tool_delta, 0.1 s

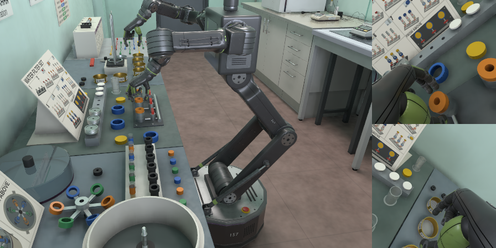R -284 394 1650, 0 100 0, -99 0 -17, 31, tips 15 15 124, 15 79 126, 6 44 74, -10 40 66, -21 39 59. L -216 563 1309, -3 100 0, 98 3 17, 47, tips 15 -16 124, 24 -77 125, 6 -78 125, -10 -40 65, -22 -40 58. Base. Camera 1409, 0 47 88, 100 -1 0

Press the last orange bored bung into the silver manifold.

R500500500500500500499t500500500m500500500r500500500l500500499 L500501488500500500501t500500500i500499500r500500501l500500501 B500500500
